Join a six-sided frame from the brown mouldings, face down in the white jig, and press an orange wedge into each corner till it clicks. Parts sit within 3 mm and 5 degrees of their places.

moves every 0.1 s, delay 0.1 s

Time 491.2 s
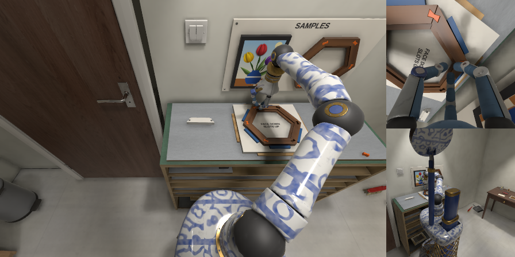C552 R581642397500600500501500600014t500485646i513508646m487508646e586577317 E500552

hold
hold
hold
B500497500
B500491500
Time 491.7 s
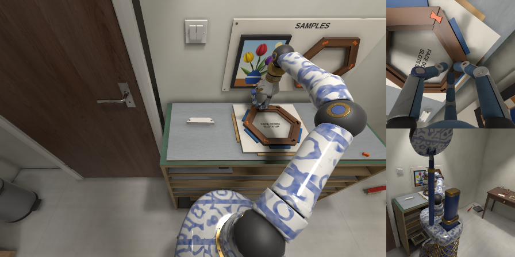C552 R581642396499600499501501600014t500485646i513508646m487508646e586577316 E500552

B500484500
B500478500
B500473500
B500467500
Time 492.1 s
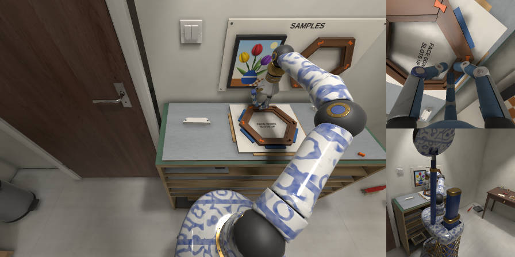C552 R581642396499600499501501600014t500485646i513508646m487508646e588577316 E500552

B500462500
R501500499 B500457500
B500453500
B500449500
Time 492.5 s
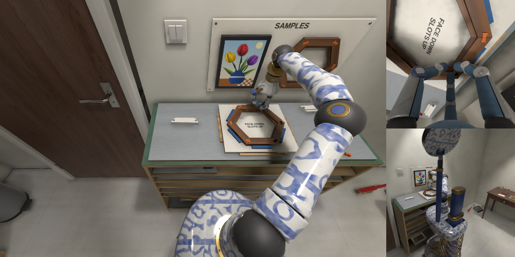C552 R581642396499600499501501600014t500485646i513508646m487508646e587577316 E500552

B500447500
B500444500
B500443500
B500441500
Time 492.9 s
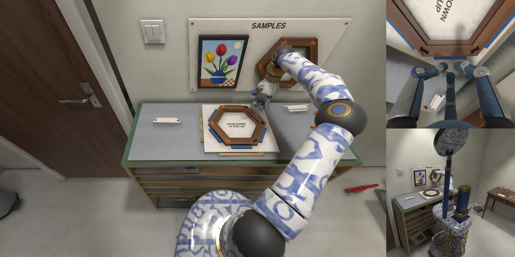C552 R581642396499600499501501600014t500485646i513508646m487508646e590577316 E500552

B501442500
B501442500
B500443500
B500445500
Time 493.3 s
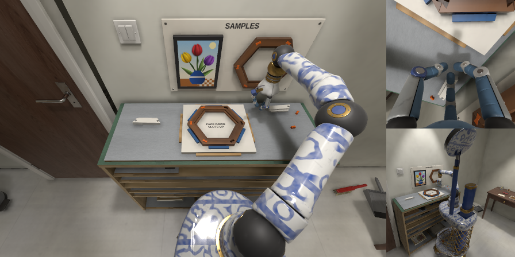C552 R581642396499600499501501600014t500485646i513508646m487508646e587577315 E500552

B500448500
B500451500
B500454500
B500459500
